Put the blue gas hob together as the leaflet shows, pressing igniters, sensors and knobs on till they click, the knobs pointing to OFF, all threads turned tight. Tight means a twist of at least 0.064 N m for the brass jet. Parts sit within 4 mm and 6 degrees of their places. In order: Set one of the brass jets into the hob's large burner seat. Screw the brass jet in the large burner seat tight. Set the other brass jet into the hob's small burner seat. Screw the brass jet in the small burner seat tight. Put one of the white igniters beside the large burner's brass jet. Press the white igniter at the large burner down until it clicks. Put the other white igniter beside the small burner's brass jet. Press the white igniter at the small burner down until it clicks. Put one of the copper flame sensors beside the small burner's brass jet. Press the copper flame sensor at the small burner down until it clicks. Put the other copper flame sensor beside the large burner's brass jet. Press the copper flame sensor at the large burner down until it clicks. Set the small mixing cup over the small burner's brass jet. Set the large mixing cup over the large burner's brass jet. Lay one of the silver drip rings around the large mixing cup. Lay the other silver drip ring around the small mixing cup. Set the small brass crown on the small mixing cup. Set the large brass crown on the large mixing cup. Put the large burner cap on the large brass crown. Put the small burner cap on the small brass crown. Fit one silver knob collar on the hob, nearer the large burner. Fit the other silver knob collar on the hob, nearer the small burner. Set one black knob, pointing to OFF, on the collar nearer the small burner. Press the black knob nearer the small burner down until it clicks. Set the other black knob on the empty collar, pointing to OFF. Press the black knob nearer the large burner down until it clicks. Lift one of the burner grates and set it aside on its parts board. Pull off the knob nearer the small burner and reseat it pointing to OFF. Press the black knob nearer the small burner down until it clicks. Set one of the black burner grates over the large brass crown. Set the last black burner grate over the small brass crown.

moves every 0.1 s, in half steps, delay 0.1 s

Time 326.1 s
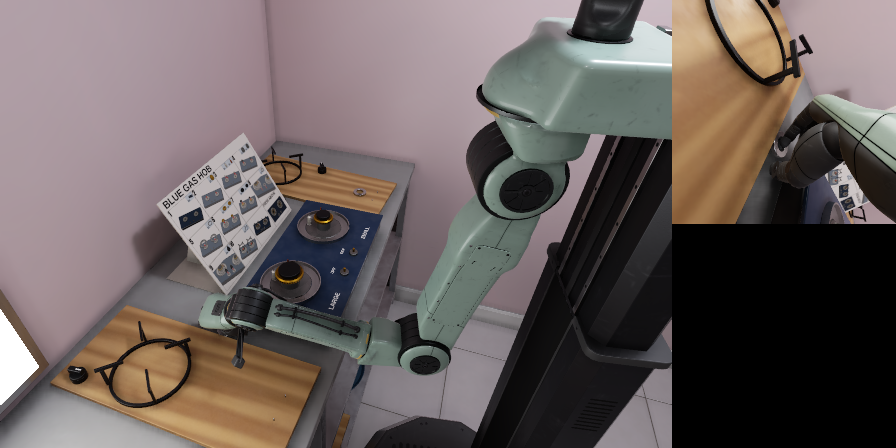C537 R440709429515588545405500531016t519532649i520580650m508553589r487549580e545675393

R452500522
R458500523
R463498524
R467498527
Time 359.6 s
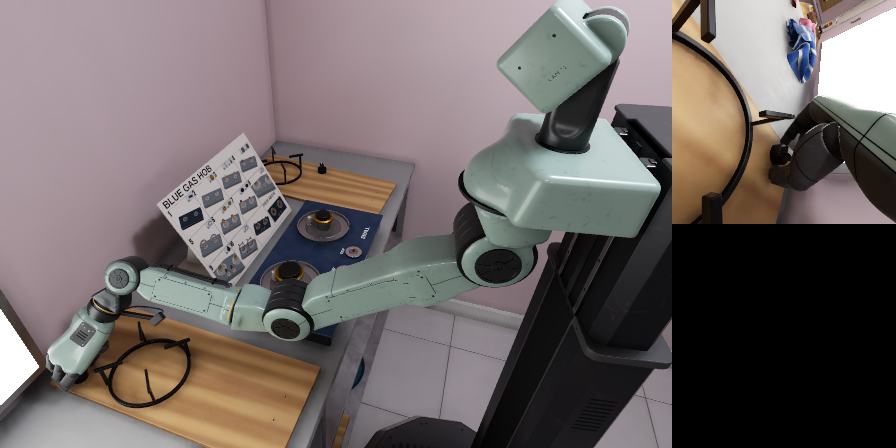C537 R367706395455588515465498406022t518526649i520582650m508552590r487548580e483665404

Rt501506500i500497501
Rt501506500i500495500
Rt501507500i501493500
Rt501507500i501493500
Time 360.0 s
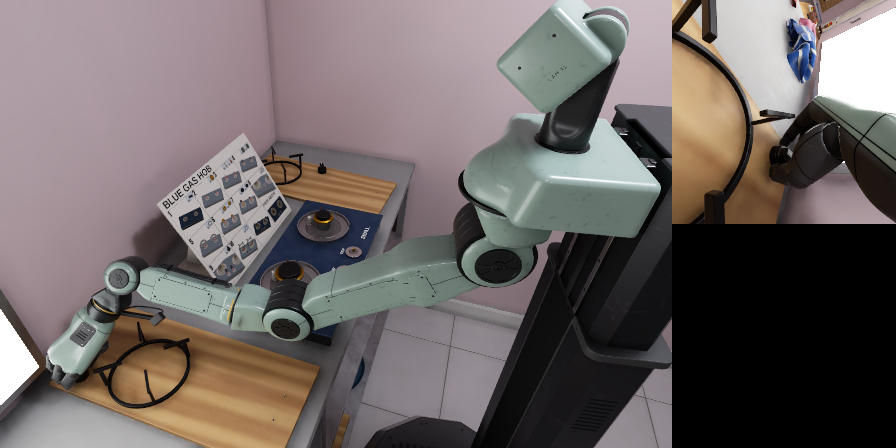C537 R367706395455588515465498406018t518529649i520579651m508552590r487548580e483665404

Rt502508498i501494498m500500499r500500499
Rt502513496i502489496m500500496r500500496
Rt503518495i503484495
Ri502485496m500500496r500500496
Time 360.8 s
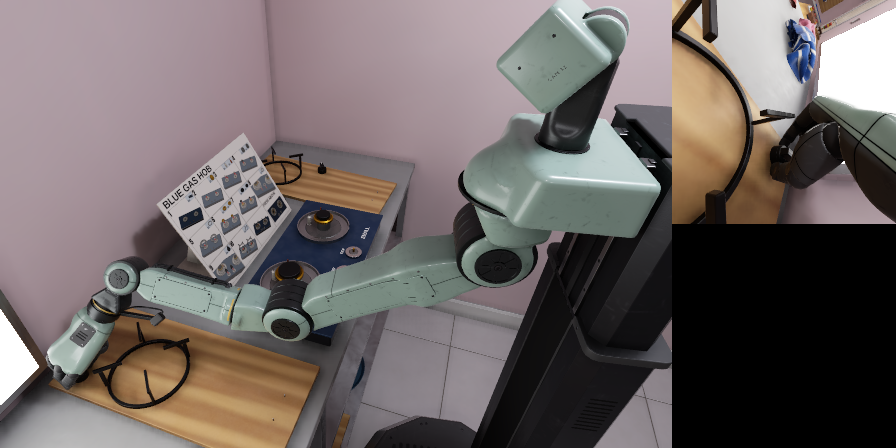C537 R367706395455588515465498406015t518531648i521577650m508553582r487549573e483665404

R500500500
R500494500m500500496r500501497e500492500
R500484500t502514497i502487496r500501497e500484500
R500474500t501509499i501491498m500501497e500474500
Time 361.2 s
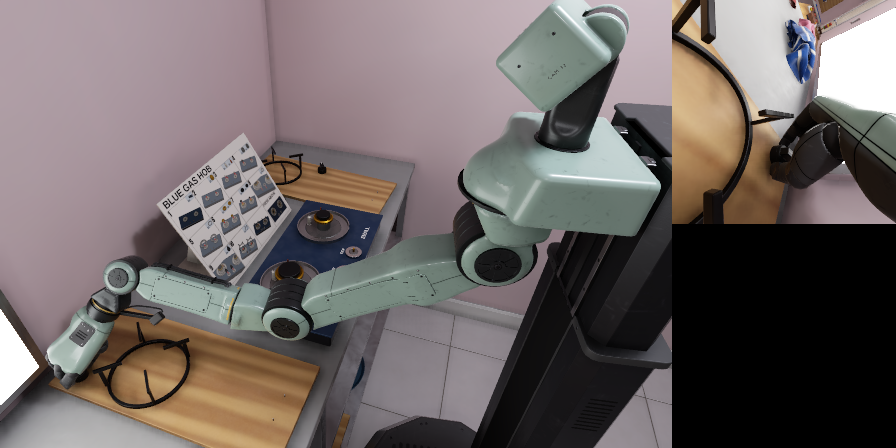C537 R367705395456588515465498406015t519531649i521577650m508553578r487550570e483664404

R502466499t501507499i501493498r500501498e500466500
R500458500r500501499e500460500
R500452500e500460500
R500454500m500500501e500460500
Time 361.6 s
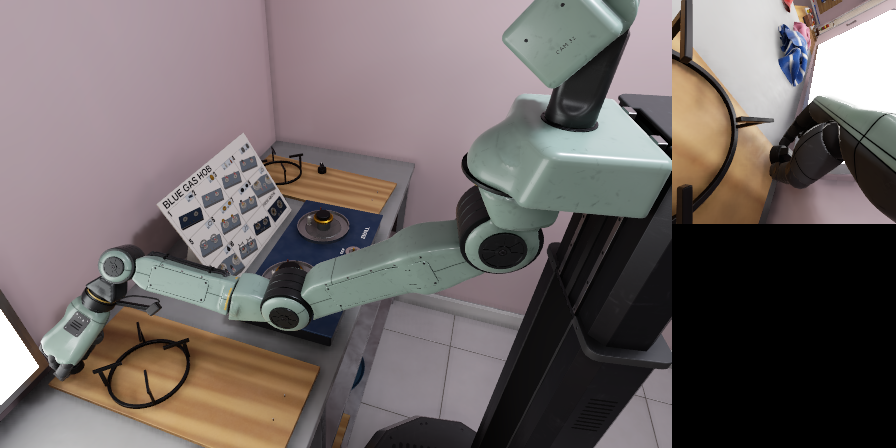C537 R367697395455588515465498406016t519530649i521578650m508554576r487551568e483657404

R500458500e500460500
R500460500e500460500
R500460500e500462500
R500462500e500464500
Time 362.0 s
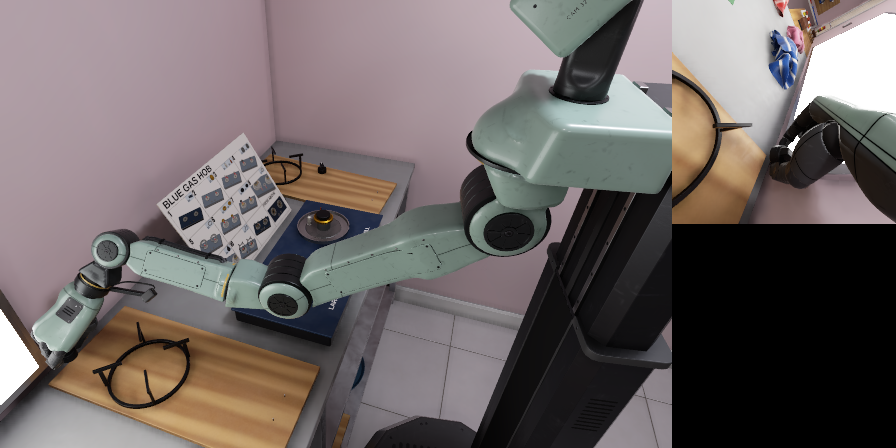C537 R367686395456588515465498406016t519530649i521578650m508554577r487551568e483646404

R500464500e500464500
R500466500e502464499
R500466500e502464499
R500464500e500464500
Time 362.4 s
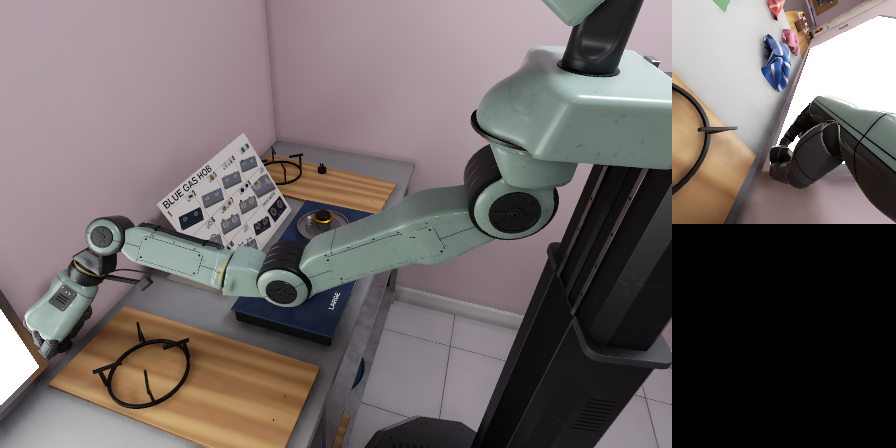C537 R367678395455588515465498406016t519530649i521578650m508554577r487551568e483638404

R500462500e500464500
R500464500e500464500
R500464500e502464499
R500464500e502464499
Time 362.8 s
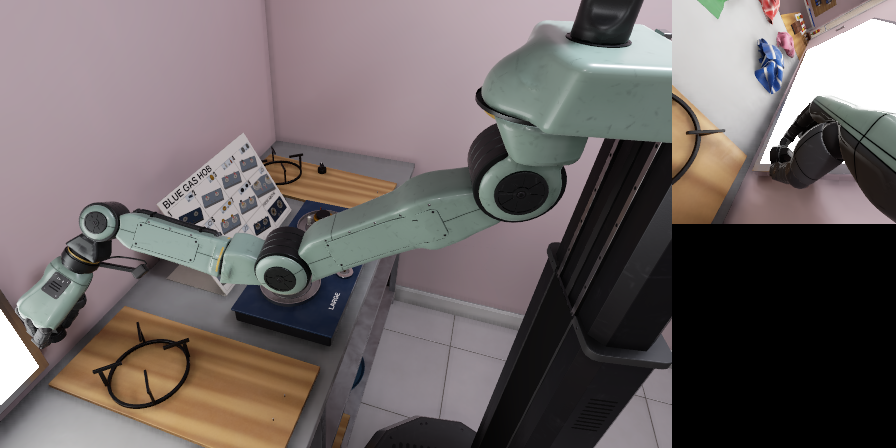C537 R367670395455588515465498406016t519530649i521578650m508554577r487551568e483629404

R501462502e502464499
R501464502e502464499
R500466500e502464499
R502466499e502464499
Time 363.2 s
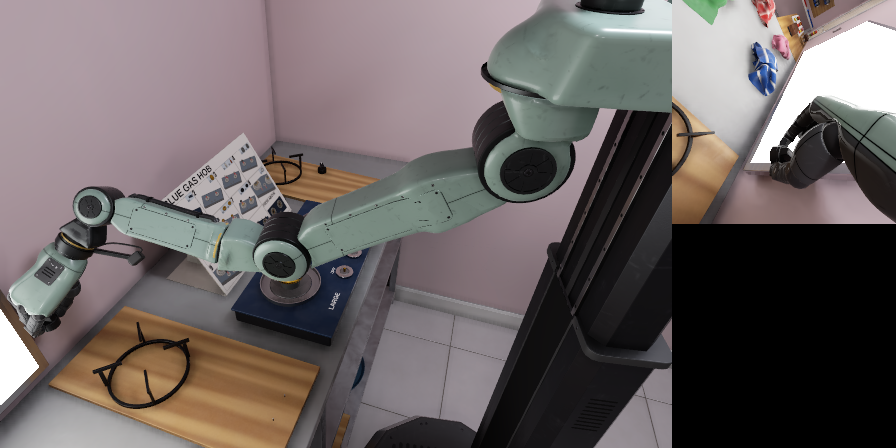C537 R367662395455588515465498406016t519530649i521578650m508554577r487551568e483621404

R502460499e500460500
R500458500e500458500
R500458500e500458500
R500458500e500458500
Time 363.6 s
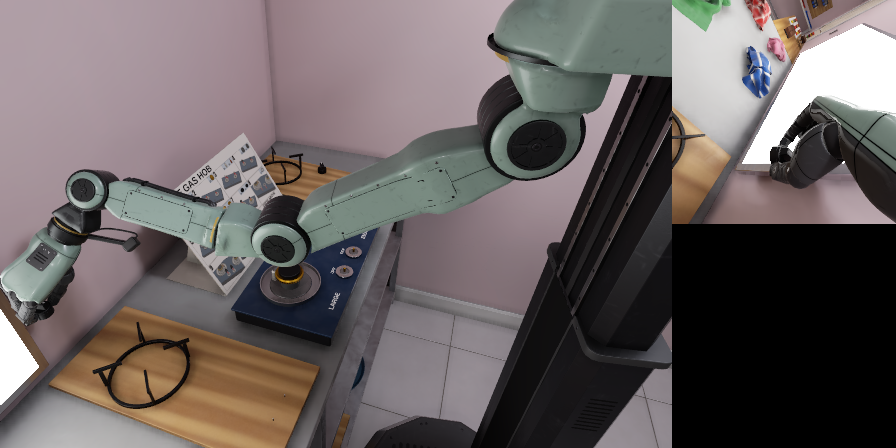C537 R367654395455588515465498406016t519530649i521578650m508554577r487551568e483614404

R500458500e500458500
R500458500e500458500
R500460500e500460500
R500466500e500462500
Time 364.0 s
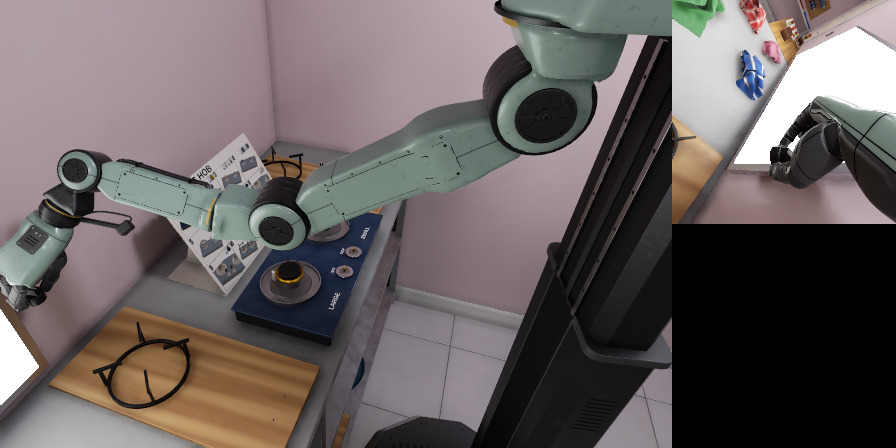C537 R367643395456588515465498406016t519530649i521578650m508554577r487551568e483603404

R500472500e502464499
R500482500e502474499
R500492500e500488500
hold
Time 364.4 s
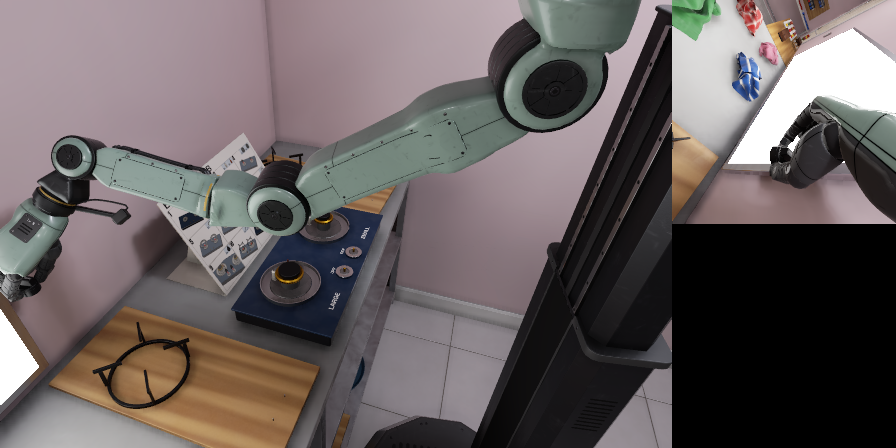C537 R367639395456588515465498406016t519530649i521578650m508554577r487551568e483597404

hold
R518502510500508500500
R538508521500518500500
R552514529502526499500t501509498i501492498
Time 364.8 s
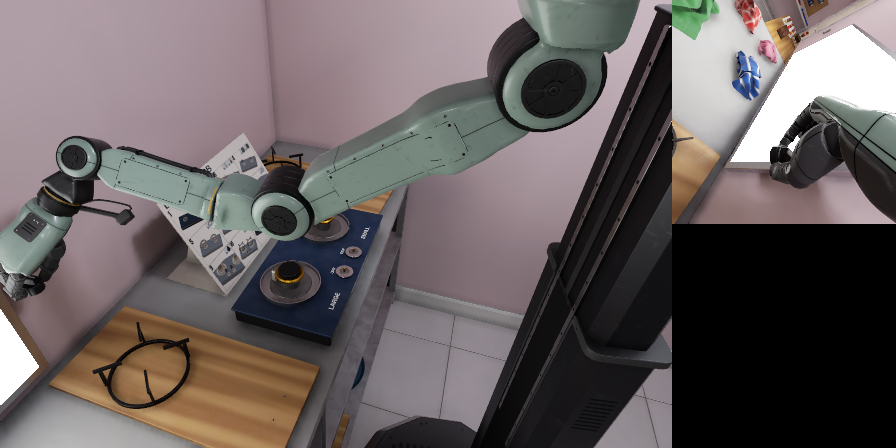C537 R369640396456588517461498408016t519530649i521578650m508554577r487551568e485600404

R559514532502530499500t501511498i501490498
R566518535502532499500t502512497i502489497m500500499
R569522540502534499500t502514497i502487497
R571522541502536499500t502515496i502486496
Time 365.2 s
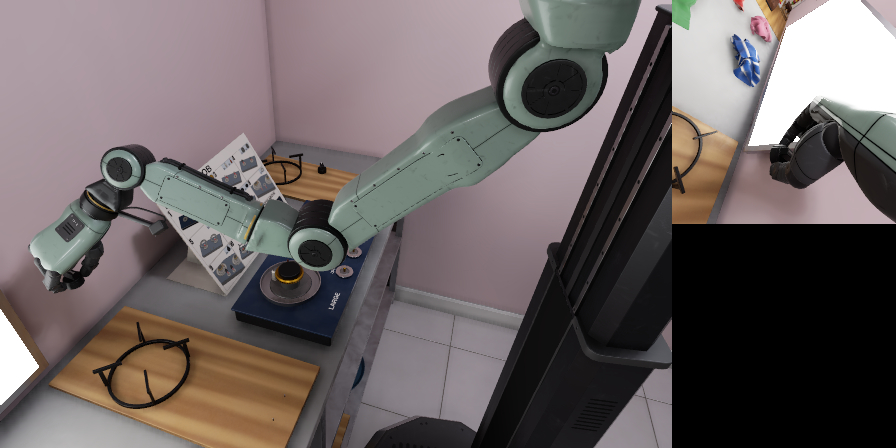C537 R385644405462588528438499421016t519531649i521578650m508554576r487551568e502619403

R572522543502536499500t502516496i502484496
R572520543502536499500
R574522542502536499500
R571522541501538497500
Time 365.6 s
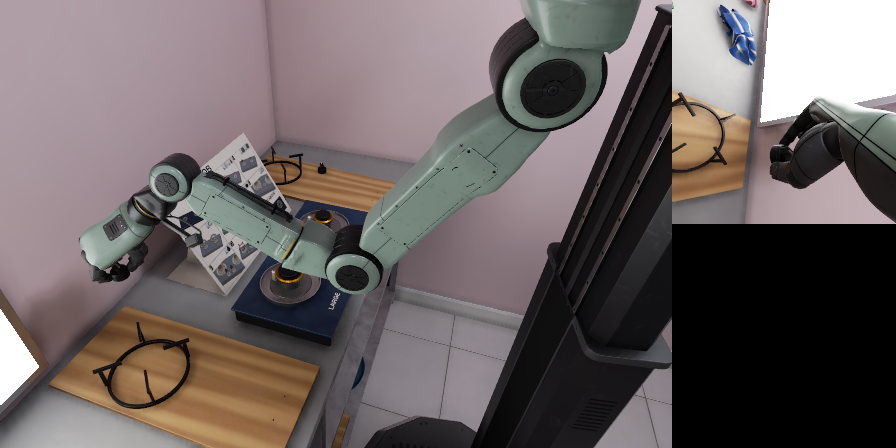C537 R402649415471588537419499441015t519532649i520578650m508554576r487551568e518630401

R567520542501538497500
R566520540502538499500
R566520540502538499500
R563518539502536499500
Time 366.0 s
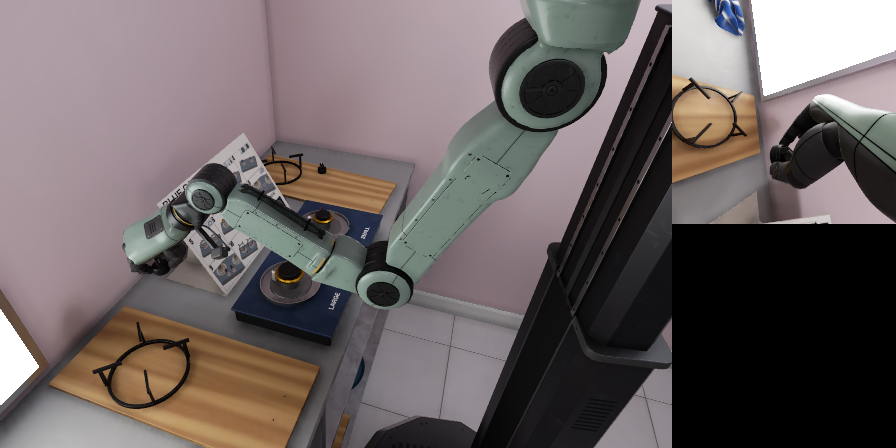C537 R416653423482588543407499464015t519532649i520578650m508554576r487551568e528635399

R563520539502536499500
R564520541502536499500
R564520541502538499500
R564520541501538497500
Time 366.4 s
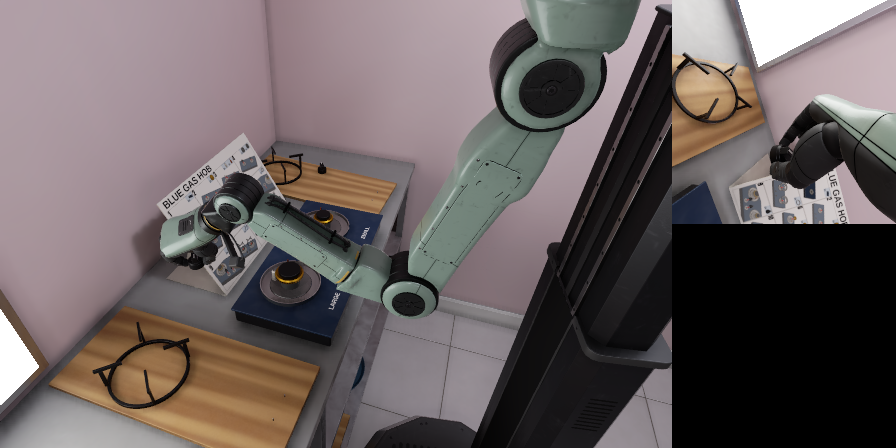C537 R432658434496588547400499495015t519532649i520578650m508554576r487551568e541640397

R563520539501536497500
R560518538502536499500
R558516538502536499500
R557516536501536497500
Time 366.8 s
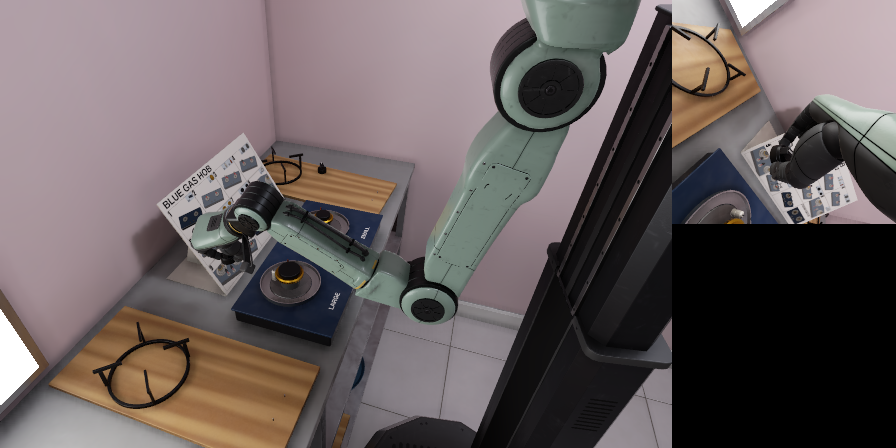C537 R447661442510588546403499522015t519532649i520578650m508554576r487551568e549642396

R557518536501536497500
R554518535502536499500
R554516535502536499500
R557516536502536499500
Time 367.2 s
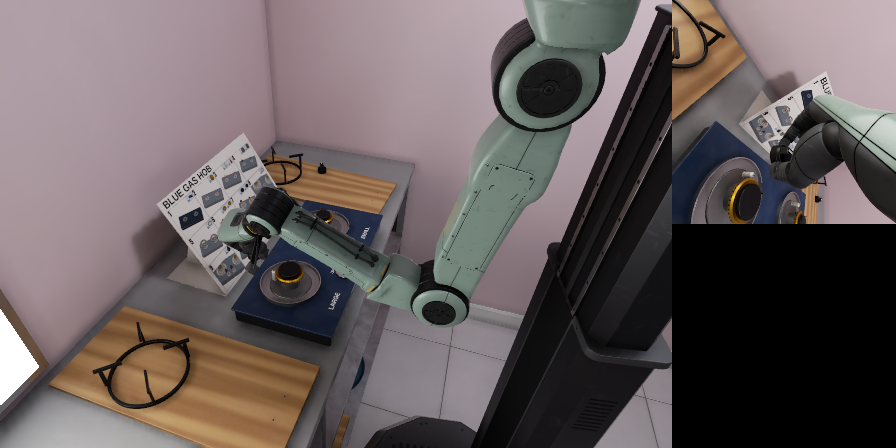C537 R460665450522588541413499548015t519532649i520578650m508554576r487551568e554642395

R557516536502536499500
R557516536499536498500
R555518537499536498500
R554516535502536499500
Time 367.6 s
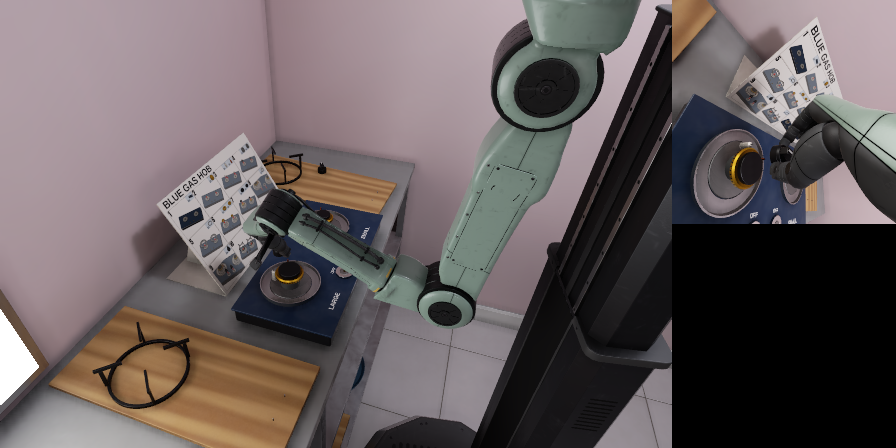C537 R473669458533589533429500571015t519532649i520578650m508554576r487551568e556643395

R554516535502536499500
R554516535502536499500
R553514534502536499500
R550512533502536499500
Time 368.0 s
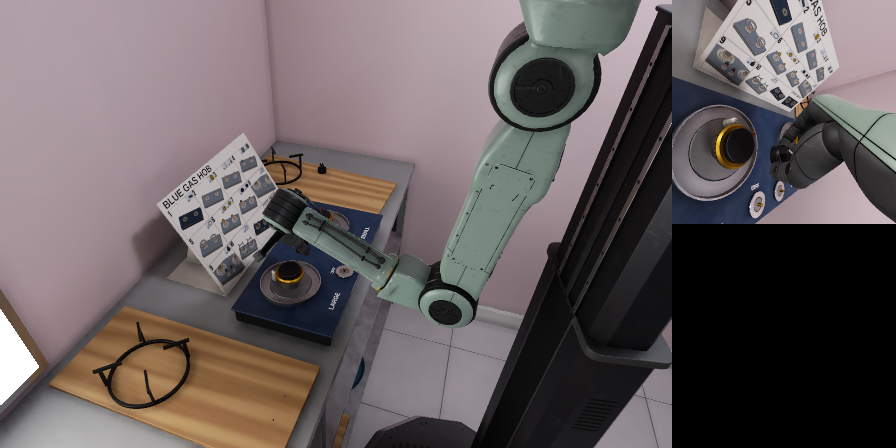C537 R484672465540588524449499586015t519532649i520578650m508554576r487551568e557643395

R549514536502536499500
R551514535502536499500t501515496i503484495
R551514535502536499500
R551514535502536499500
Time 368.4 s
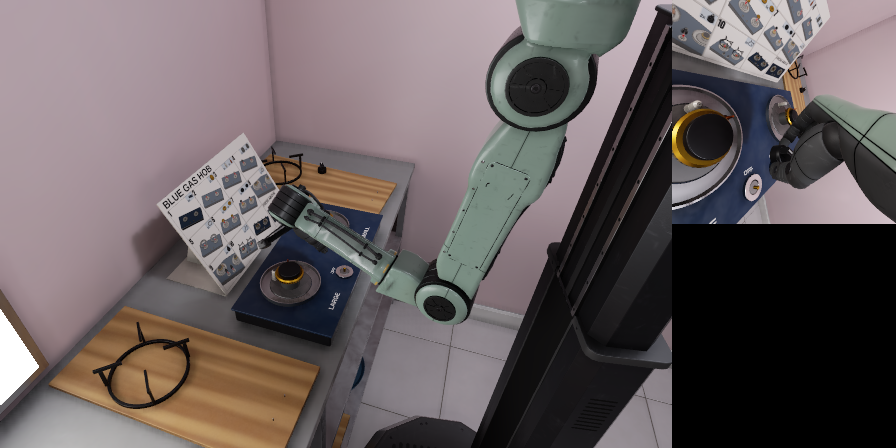C537 R498676473545588511479499598015t518531648i521577650m508554576r487551568e556643398

R553514534502536499500
R553514534502536499500
R551514535500534500500
R550514533500534500500
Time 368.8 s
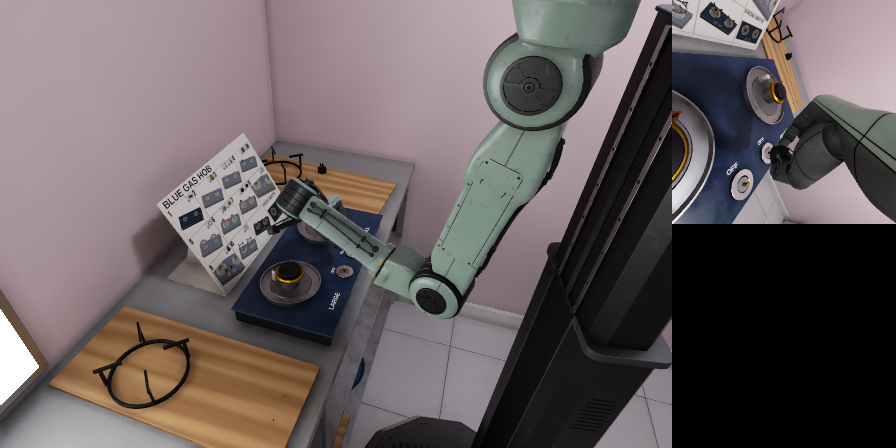C537 R510679480547588498507498600015t518531648i521577650m508554576r487551568e554642401

R550514533502534499500
R543510528502530499500
R530508519502520499500
R518504510502512499500
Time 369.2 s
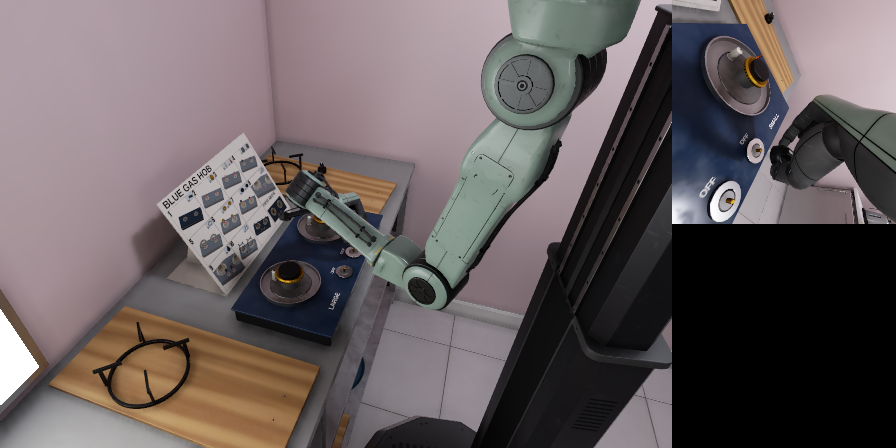C537 R518682485545589489527498596015t518531648i521577650m508554576r487551568e552641405

Rt503512498i501490497
Rt502508499i500494499
hold
Rm500500501
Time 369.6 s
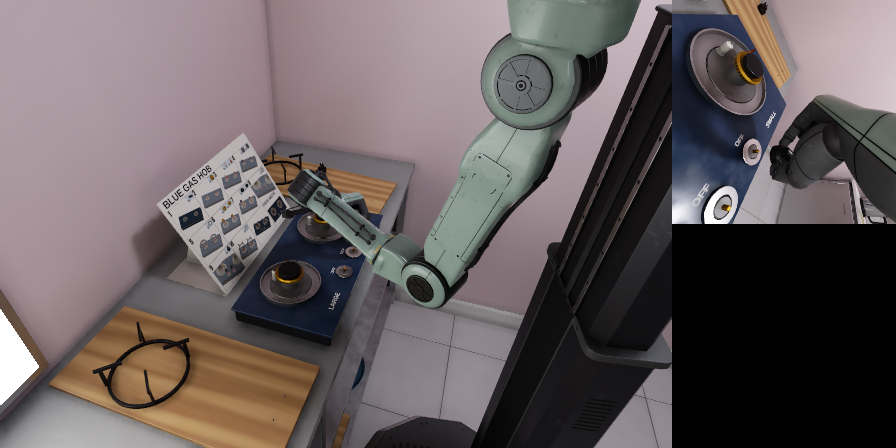C537 R520682486545588488531497595016t519531649i521578651m508554576r487551568e552641406

R497506502499504498500t501507499i501492498
R491516505499512498500
R488524507499518498500
R489526509500520500500t501509498i501491498
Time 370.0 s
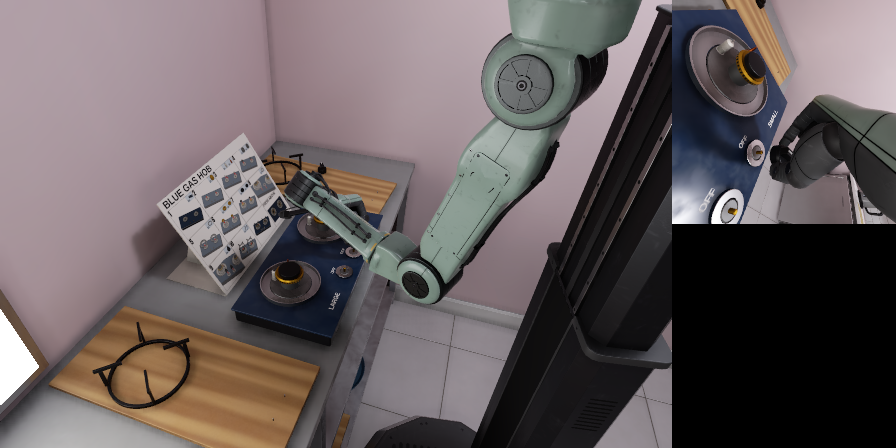C537 R519685487545588485536498593016t519531649i521578650m508554576r487551568e550641407

R492524507500514500500t501510498i501490498
R495520503498506501500t502512497i502488497
R497520499t502510498i502490497m500501499
R499520498t501507499i501492498
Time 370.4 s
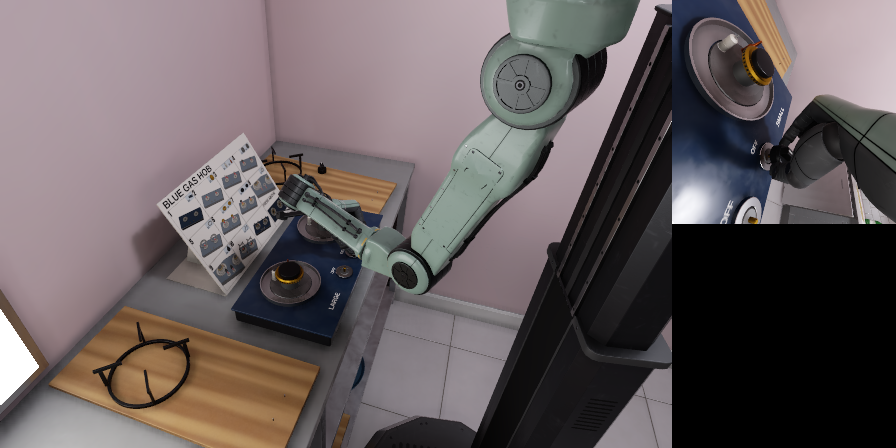C537 R517690488544588480545498590016t519531649i521578650m508554576r487551568e545639412

R500514500
Rm500499501
Rt501508498i501493498
Rt501510498i501492498
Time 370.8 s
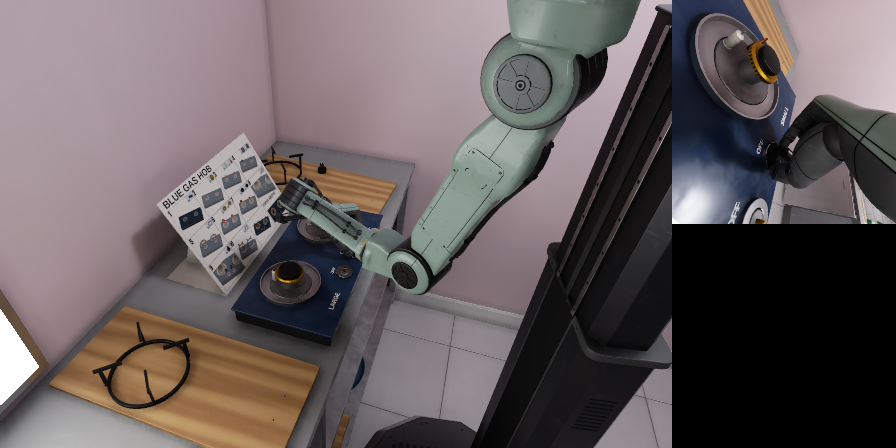C537 R517692488543588480544498590016t519530649i520577650m508554576r487551568e545639412

Rt501509498i501493498
R500500500500506500500
R500500500500512500500
R501500502500512500500t501508498r500500501
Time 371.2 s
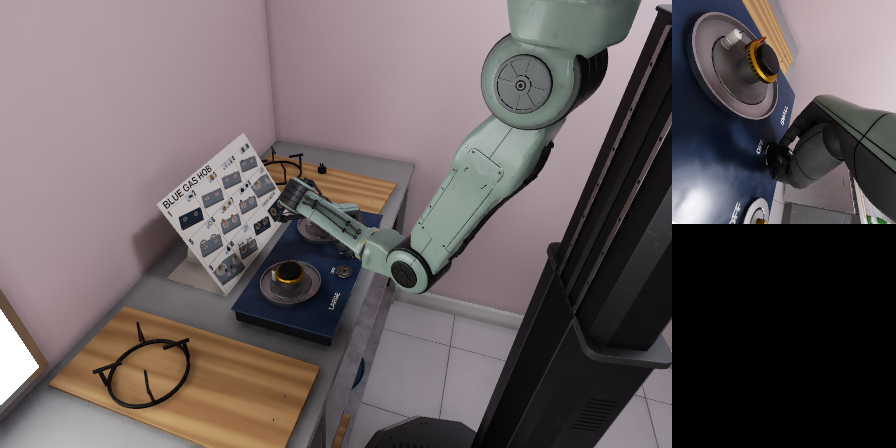C537 R517692487543588479547498588016t519531649i520578650m508553577r487551568e545639412

R501500502500512500500t501507499
Rt500503499i500497499
R500500500500502500500t500500501i500501500r500500499
Rt500499500r500500499
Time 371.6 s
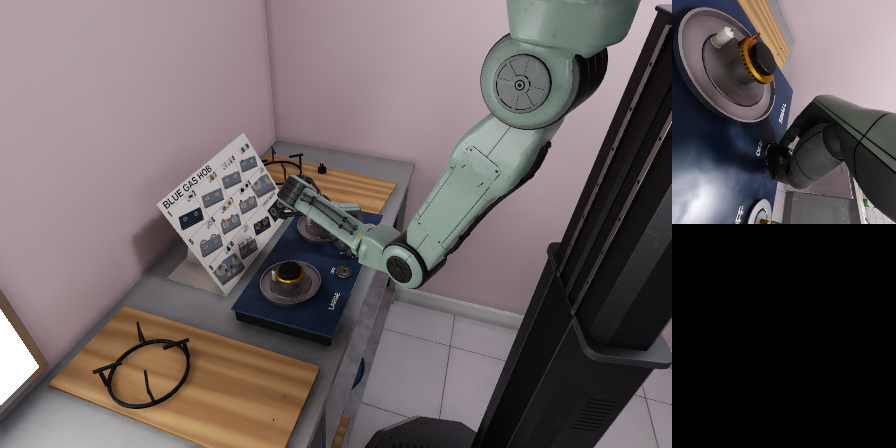C537 R517692488541588476553498585017t519530649i520579650m508553577r487551568e543638414

Ri500501500
Rt500499499i500501500
Rt500499500i499502500
Rt500495500i499506500m500500501r500500501
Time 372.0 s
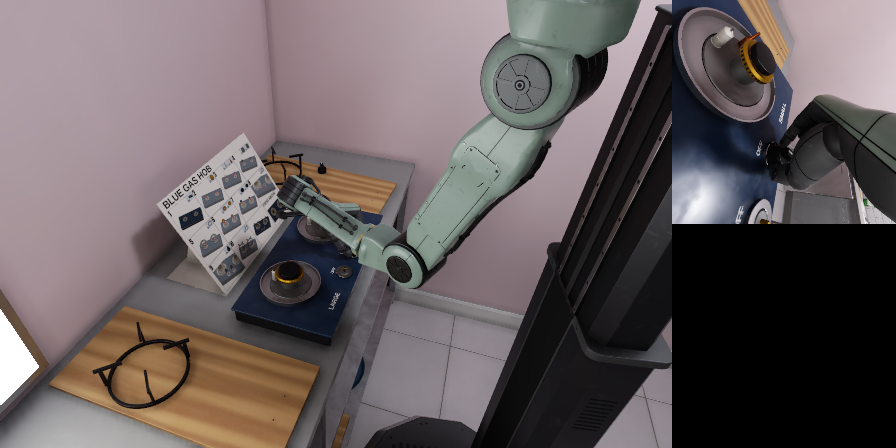C537 R517692488541588476553498585019t519528649i520580650m508553577r487551568e543638414

Ri499506500m500499506r500498506
Rt501497500m500498509r500499506
Rt501500500i500502500m500499509r500499507
Rm499500507r500499506
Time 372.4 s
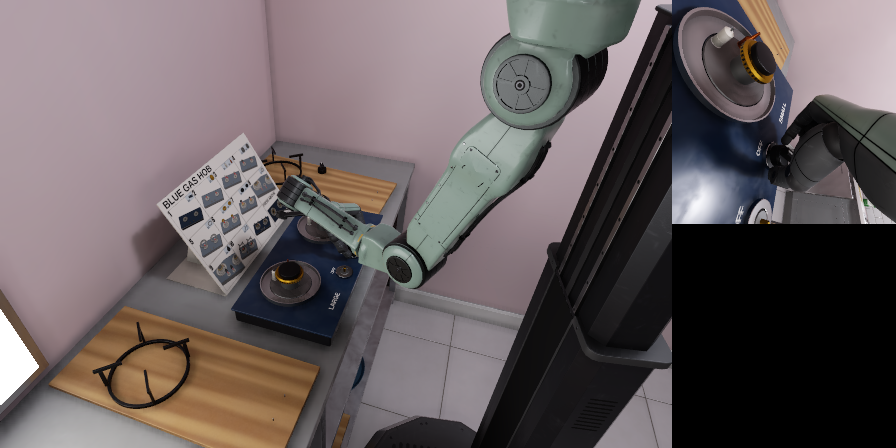C537 R517692488541588476553498585025t519525649i519586650m508551585r487550574e543638414

Rm500500503r500499505
R500496500502500503500m500501502r500499504
R502490499506500510500
R505484497512500516500
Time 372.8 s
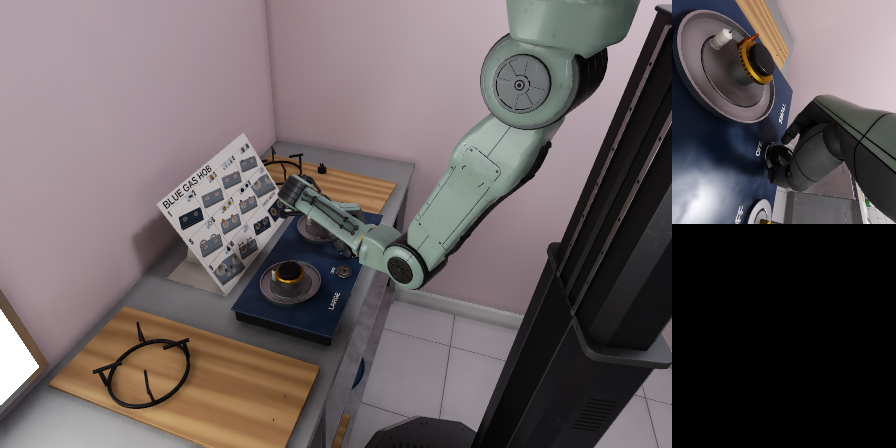C537 R517691488538590478553498585025t519525649i520587650m508552589r487548580e545638413

R507478496516500523500
R507474496516500527500
R507474496516500527500
R505476497518500526500
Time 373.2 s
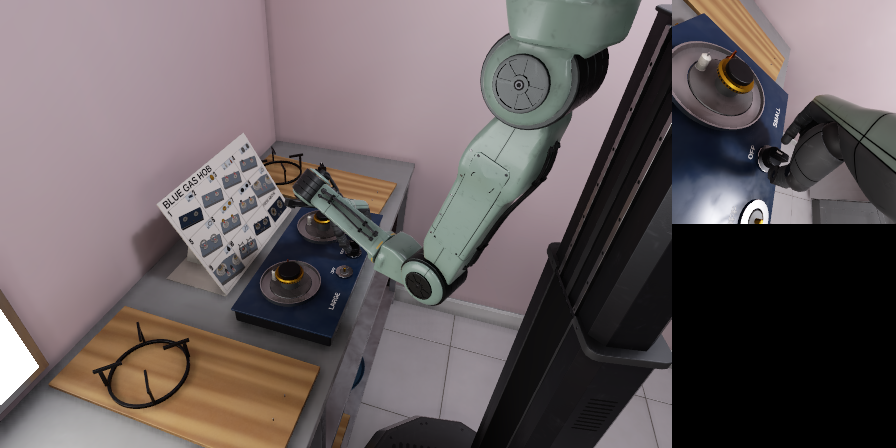C537 R517687487522597488553498585026t519525649i520587650m508552589r487548580e552641407

R504478495518500526500m500500501
R505482497513500522500
R505486497509500515500
R502492499505500509500
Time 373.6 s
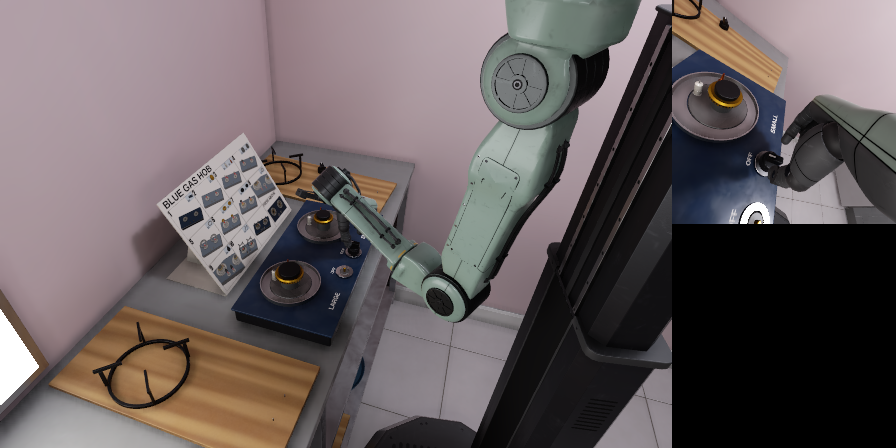C537 R518682487502600501554498584025t519525649i520587650m508552590r487548580e561643398

R500498500
hold
hold
R500514500
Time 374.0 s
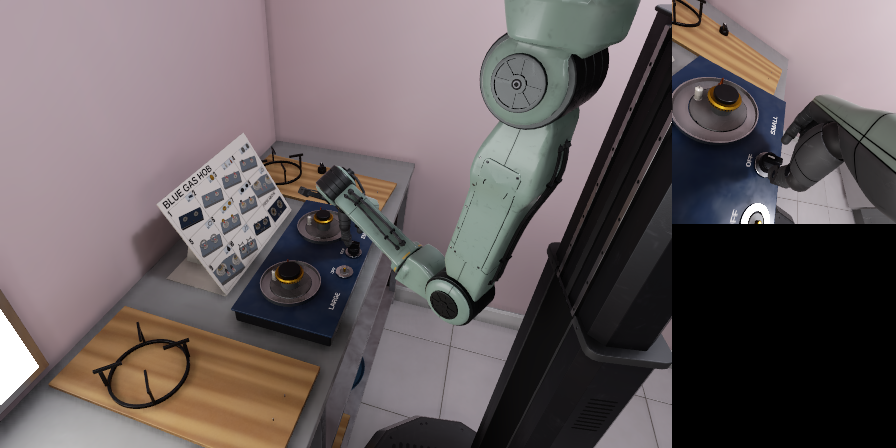C537 R518682487501600501554498584025t519525649i520587650m508552590r487548580e562643397

R500528500
R500534500
R500534500
R502530499
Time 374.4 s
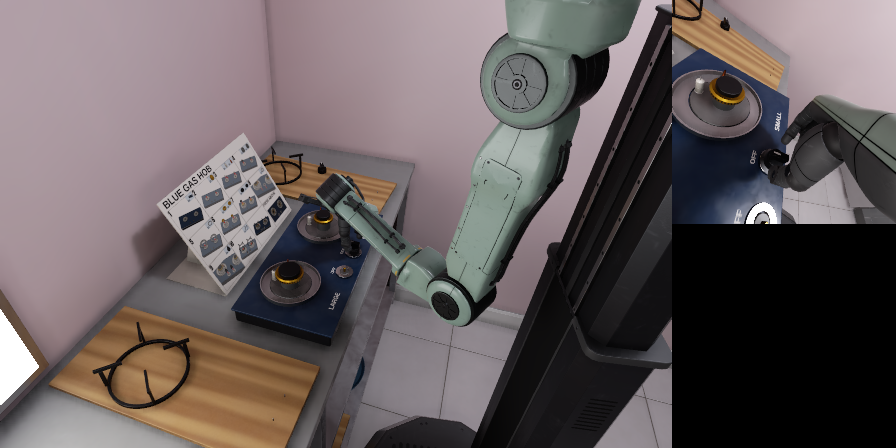C537 R518688487502600501554498584025t519525649i520587650m508552590r487548580e562643397

R502524499
R500514500
hold
hold
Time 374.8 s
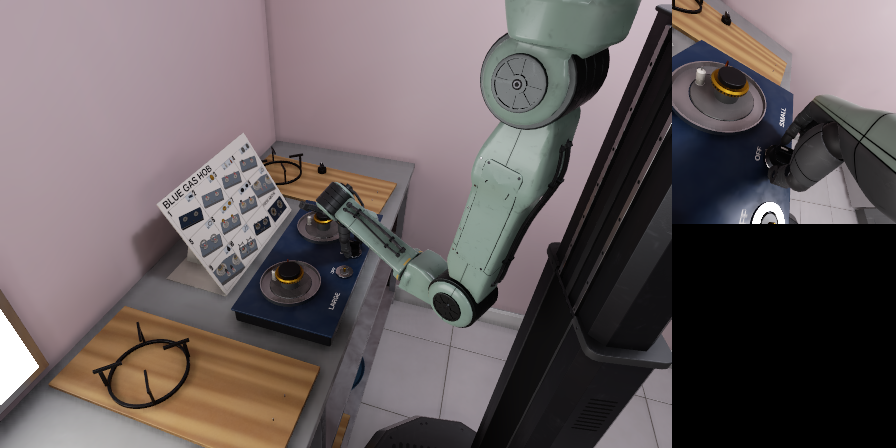C537 R518692487501600501554498584025t519525649i520587650m508552590r487548580e563643396

Rt500502500i500498500
Rt500505500i500495500
Rt500505500i500495500
Rt500505500i500494500
Rt500504500i501494500
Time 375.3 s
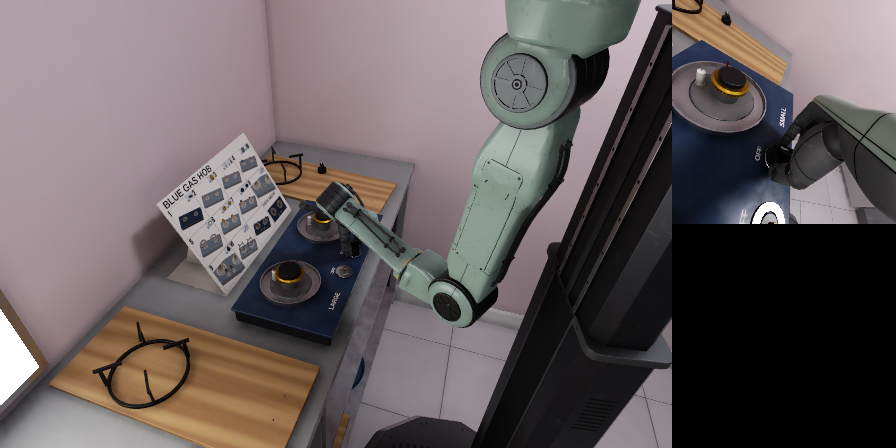C537 R518692487501600501554498584019t519530649i520582650m508552590r487548580e563643396

Rt500499500i501494500
Ri500497500
Rt501507499i501495499m500500499r500500499
Rt501514497i501490497m500500496r500500496
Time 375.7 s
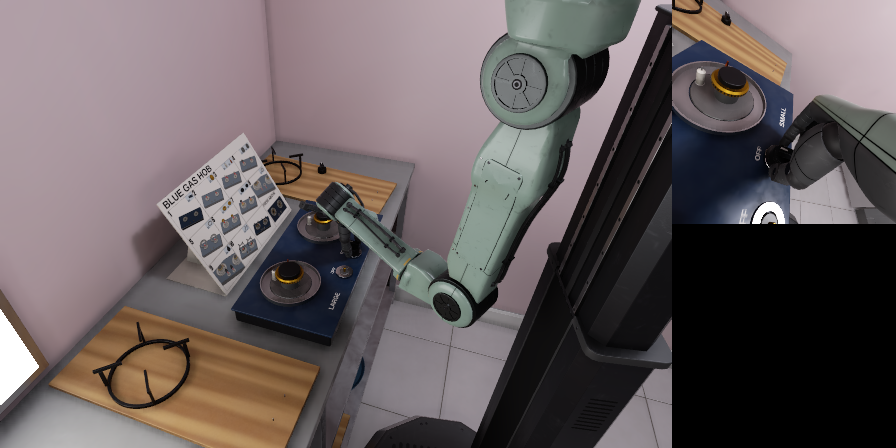C537 R518692487501600501554498584017t519529649i520578650m508552590r487548580e563643396

Rt502516496i502488496
R499500498500498500500t501515496i502487496m500500496r500500496
R500500500500494500500m500500496r500500497
R500498500500488500500i502486497m500500496r500500497
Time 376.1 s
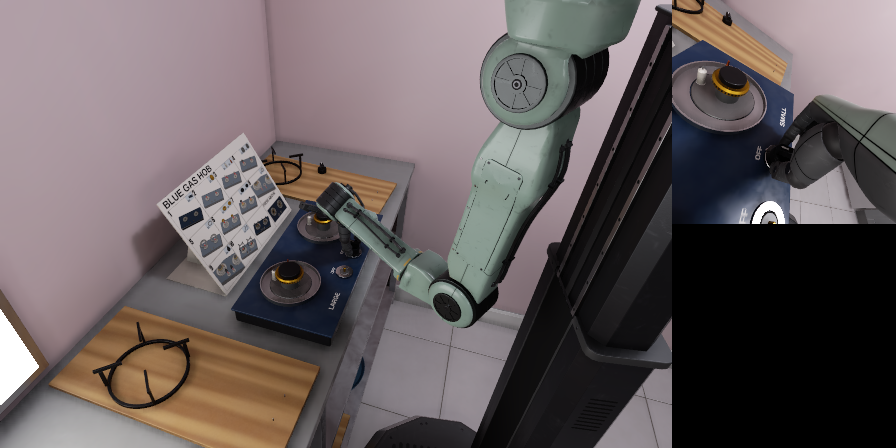C537 R518692487501600501552498586014t519532648i521578650m508553584r487548575e564643396

R500498500500486500500t502514497i502486496m500500496r500500497
R500500500500488500500t501511498i501489497m500500498
Rt500504499i500496499m500500501r500500501
Rt500500499i500501500m500500502
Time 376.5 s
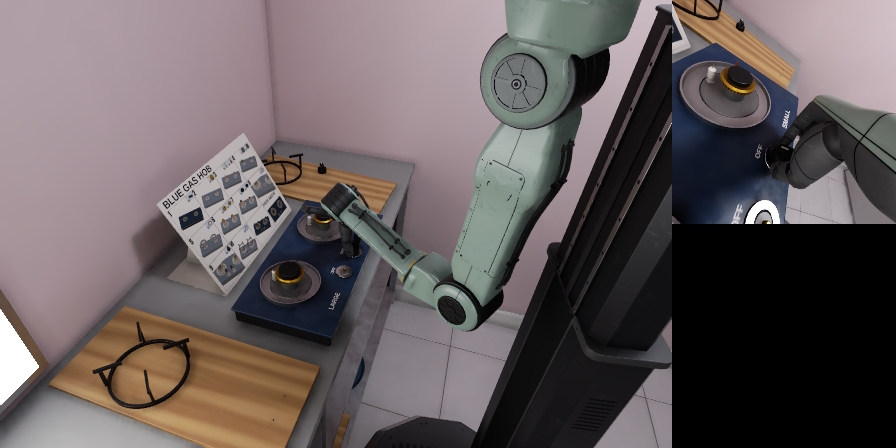C537 R518692487502600501545498590014t519532648i521578650m509553581r487548572e565643394

Rt500499500m500500502
Ri500501500
Rt500499500
Rt501498500i500503500
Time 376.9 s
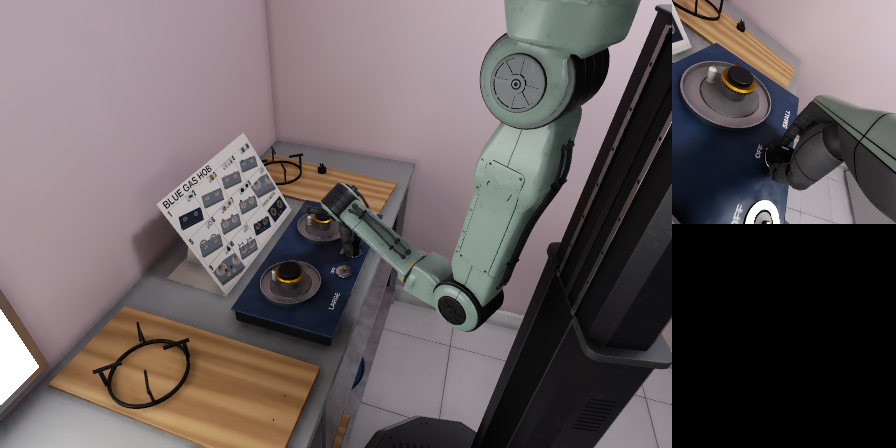C537 R518692487501600501545498589018t519530648i521580650m509553583r487548574e565643394

Rt500494500i499507500m500500502r500500502
Rt501495500i499506500m500500503r500500504
Rt500497500m499499504r500500504
Rm499500503r500500503
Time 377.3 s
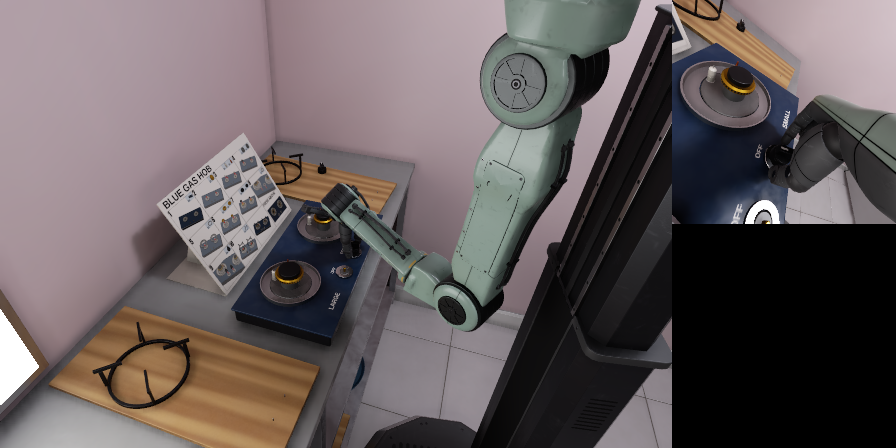C537 R518692487501600501545498589025t519525648i520586650m509552585r487548577e565643394

Rm500500503r500500502
R500496500
R500476500m500500502r500500501
R500458500
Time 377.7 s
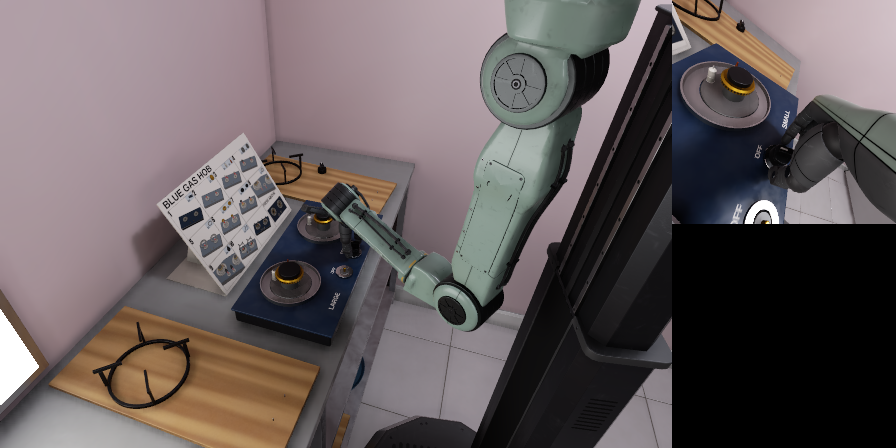C537 R518691487501600501545498589026t519525648i520587650m508552589r487548579e565643394

R500454500
R500462500
R500478500500500500500
hold
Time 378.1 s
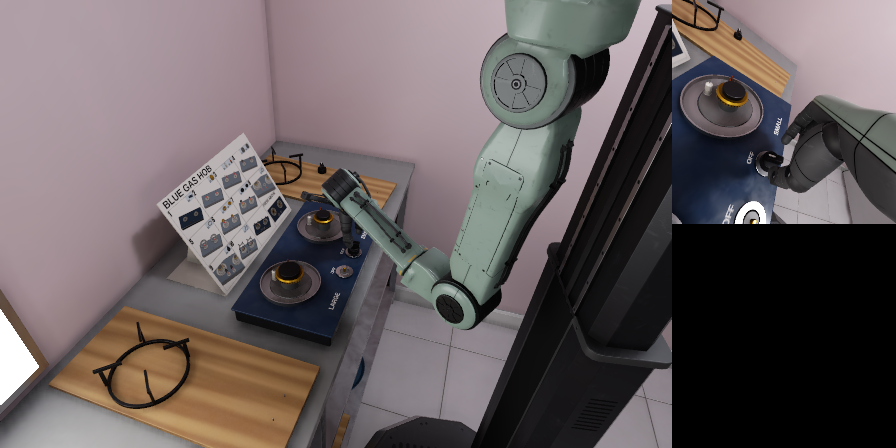C537 R518682487501600502545498589026t519525648i520587650m508552589r487548579e564643395

hold
hold
R494500483
R487502463
R485502460
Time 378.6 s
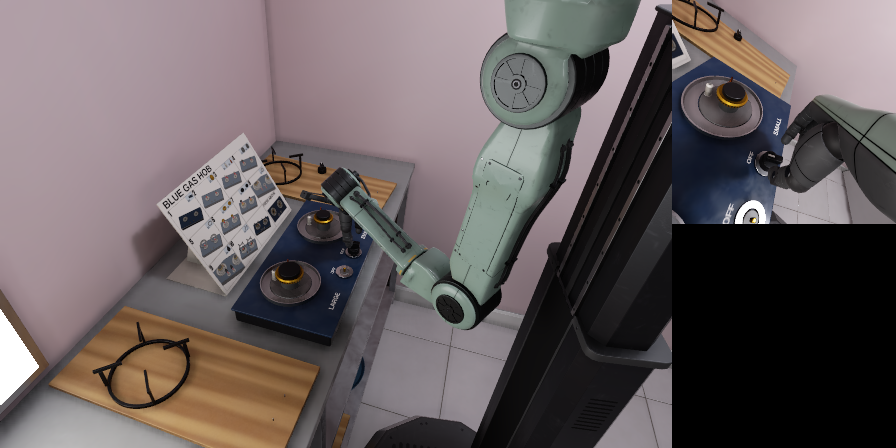C537 R517682484501600502545498589026t519525648i520587650m508552589r487548579e565643393

R488504468
R493512481
R499520494
R500524500
